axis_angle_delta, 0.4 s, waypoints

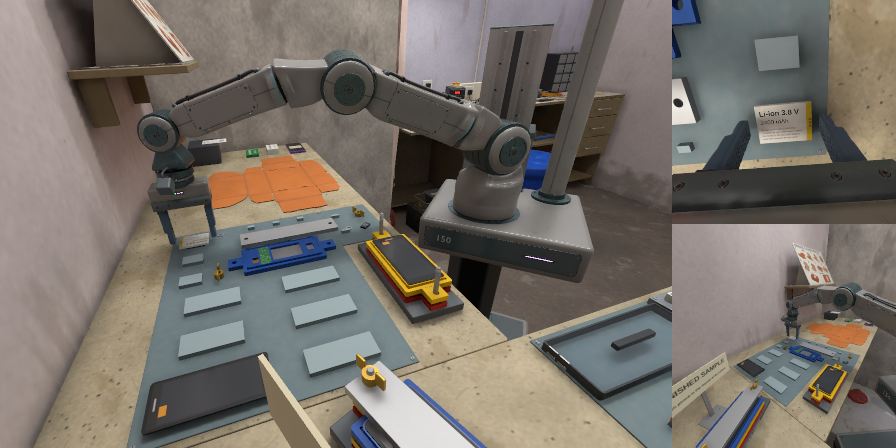R 489 -546 27, 0 0 -100, 72 -69 0, 74. Base. Camera 879 37 371, -77 -43 -47, -47 88 -4

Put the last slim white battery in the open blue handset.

position: 0.0 0.0 -0.5
base: 0.0 0.0 0.0
